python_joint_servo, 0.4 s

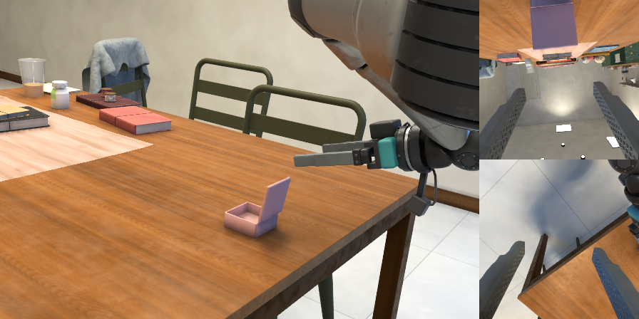R joints 108 30 -87 84 -76 103 -125, 443 -103 300, 0 0 -100, 0 100 0, 80. L joints 97 8 -128 106 48 -116 148, 463 140 163, 66 69 -29, -72 69 1, 80. Torso joints 184. Camera -276 369 390, 94 -14 -30, -12 -99 7
right.servo_j([1.884, 0.528, -1.520, 1.458, -1.319, 1.805, -2.174])
right.gripper.move(0.080)
left.servo_j([1.697, 0.135, -2.236, 1.856, 0.830, -2.017, 2.586])
left.gripper.move(0.080)
torso.move(0.184)

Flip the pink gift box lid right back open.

finish()
